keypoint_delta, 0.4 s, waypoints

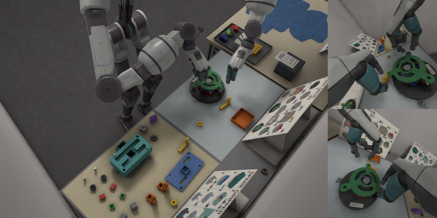R 212 1272 1049, 2 100 -2, 55 -3 -84, 5, tips 22 40 151, 24 77 153, 9 54 91. L 371 1271 1045, -7 99 -15, 43 16 89, 19, tips 22 -30 153, 23 -84 154, 8 -54 92. Base. Camera 2249, 2 83 56, 100 -3 0

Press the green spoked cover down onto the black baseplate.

R492504489495501511505499485t499490503i499509502m500500502 L470505471509498517507506527t500500501i499498500m499500501 B500500500
